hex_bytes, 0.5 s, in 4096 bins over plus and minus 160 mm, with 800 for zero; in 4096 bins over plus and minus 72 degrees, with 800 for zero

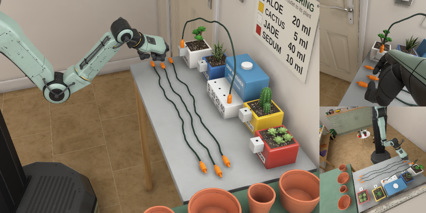R -70 848 1443, -7 91 41, 98 -3 21, 13, tips 22 33 129, 23 79 130, 8 53 90, -13 48 79. Camera 907, -3 61 79, 100 5 0

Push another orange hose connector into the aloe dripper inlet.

8007E68C18467F17BAE31800800800800800800800800800800800800
